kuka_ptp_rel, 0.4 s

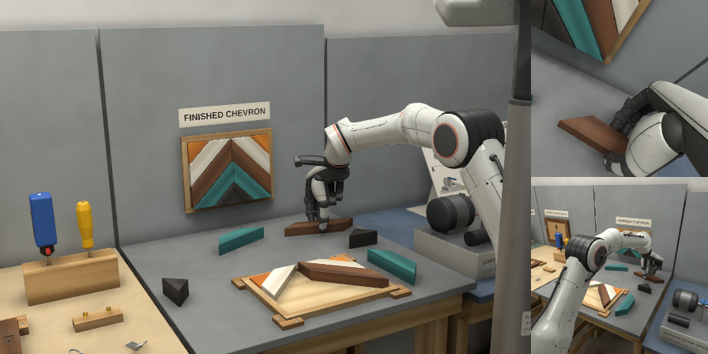R joints -17 33 71 -24 45 9, 802 223 31, 3 1 -100, 100 7 3, 39, tips 22 35 177, 34 95 179, 9 95 179, -14 57 94, -30 55 84. Torso joints 324. Base. Camera -673 541 533, 96 -11 -24, -12 -99 -3

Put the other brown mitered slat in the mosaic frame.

PTP_REL {A1 0.01, A2 0.00, A3 -0.31, A4 0.00, A5 0.35, A6 -0.23}
GRIP(22.4)
SET_thumb({thumb_x 0.6, thumb_y 8.9, thumb_z -2.4})
SET_index({index_x -0.7, index_y 1.1, index_z -1.5})
SET_middle({middle_x 0.0, middle_y -3.2, middle_z -2.0})
SET_ring({ring_x 0.1, ring_y -0.2, ring_z -3.4})
SET_little({little_x 0.5, little_y 0.7, little_z -3.0})
